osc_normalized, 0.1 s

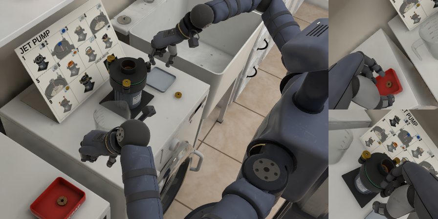R 517 -100 222, 0 1 -100, 91 42 1, 19, tips 15 23 125, 15 71 125, 6 43 74, -10 41 66, -22 39 59. L 462 321 217, 0 0 -100, -100 0 0, 25, tips 14 -19 125, 15 -74 125, 7 -43 74, -10 -40 66, -22 -39 60. Base. Camera 118 760 1059, 26 -61 -75, -86 -49 11

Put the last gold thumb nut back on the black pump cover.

[-0.051, -0.100, -0.081, 0.006, 0.002, -0.082, 0.61, 0.000, 0.000, 0.000, 0.000, 0.000, 0.000, 0.000, 0.000, 0.000, 0.000, 0.000, 0.000, 0.000, 0.000, 0.000, 0.000, 0.000, 0.000, 0.000, 0.000, 0.000, 0.46, 0.000, 0.000, 0.000, 0.000, 0.000, 0.000, 0.000, 0.000, 0.000, 0.000, 0.000, 0.000, 0.000, 0.000, 0.000, 0.000, 0.000, 0.000]
